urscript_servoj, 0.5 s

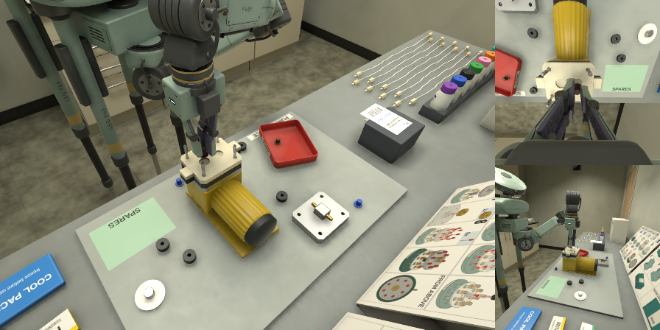R joints -34 120 64 102 53 106 113, 578 -189 183, -1 0 -100, -24 -97 0, 9. Torso joints 600. Base. Camera 879 -473 574, -38 56 -74, 81 58 2
servoj([-0.5898, 2.0928, 1.1100, 1.7842, 0.9333, 1.8466, 1.9707])
rq_move(235)
set_torso([0.600])
set_base([0.000, 0.000, 0.0000])

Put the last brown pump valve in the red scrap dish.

servoj([-0.6600, 2.1075, 1.0179, 1.7050, 0.9086, 1.9584, 2.0494])
rq_move(241)
set_base([0.000, 0.000, -0.0001])
